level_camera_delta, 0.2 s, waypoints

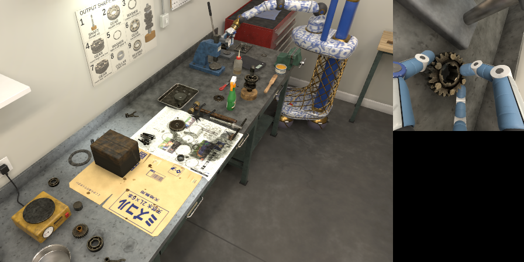R 229 1206 2485, -58 68 -44, -80 -35 49, 54, tips 0 -49 147, 10 5 138, -35 26 148. Base. Camera 1248, 1 66 75, 100 -1 0

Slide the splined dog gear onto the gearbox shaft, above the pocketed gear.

R501499500500500500502t500498500i500501499m499500500 B500500500
